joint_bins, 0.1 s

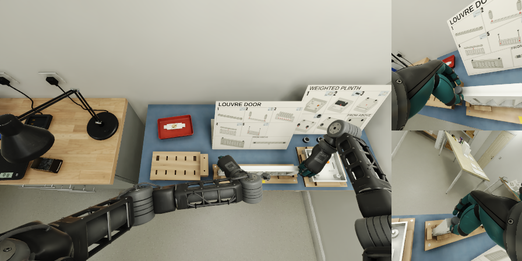R joints 48 37 -57 44 77 -105 -159, 484 -414 971, 1 0 -100, -94 33 -1, 26, tips 15 27 124, 23 68 125, 6 68 125, -10 41 66. L joints 21 -6 -68 80 -18 -106 105, 390 -79 971, 0 0 -100, -73 -69 0, 25, tips 15 -27 124, 24 -67 125, 6 -67 125, -10 -40 66. Torso joints 594. Base. Head 16 67. Camera 216 16 1733, 38 10 -92, 27 -96 0

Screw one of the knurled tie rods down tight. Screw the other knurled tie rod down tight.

128 127 128 127 128 128 129 46 127 122 130 128 128 129 128 129 129 128 128 129 130 129 126 129 131 128 129 48 128 133 130 128 128 129 128 128 129 128 128 129 128 128 128 128 128 128
